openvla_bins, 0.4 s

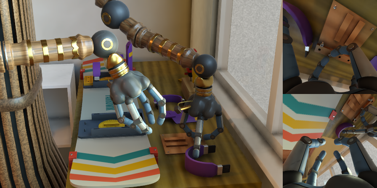R 24 93 1238, 47 84 26, 87 -39 -31, 47, tips 0 -33 179, 33 0 179, 0 33 179, -34 0 179. L 219 165 1472, 1 92 38, -97 -9 24, 14, tips 0 17 163, 146 0 157, 0 -17 163, -146 0 157. Base. Camera 743, -1 -92 -38

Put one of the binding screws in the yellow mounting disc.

128 128 128 128 128 128 61 128 128 128 128 128 128 128 128 128 128 128 128 128 128 128 128 128 128 10 128 125 128 128 128 128 128 131 128 128 128 128 128 128 128
